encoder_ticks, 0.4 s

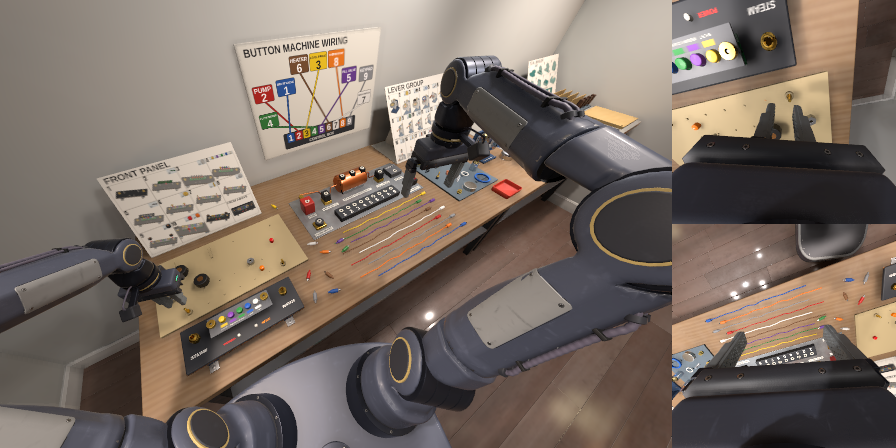R joints 25 2 19 82 -21 94 -8, 380 -366 355, 0 0 -100, 0 100 0, 110. L joints 32 20 24 110 -35 53 9, 406 313 112, 0 0 -100, 7 100 0, 24. Torso joints 494. Base. Camera 46 -24 704, 62 -20 -75, -31 -95 0
2334,2071,2261,2981,1814,3112,1955,110,2417,2280,2326,3298,1644,2656,2145,24,494,0,0,2048

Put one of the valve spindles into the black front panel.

2334,2071,2260,2981,1814,3112,1954,110,2402,2352,2272,3283,1597,2596,2361,24,494,0,0,2048
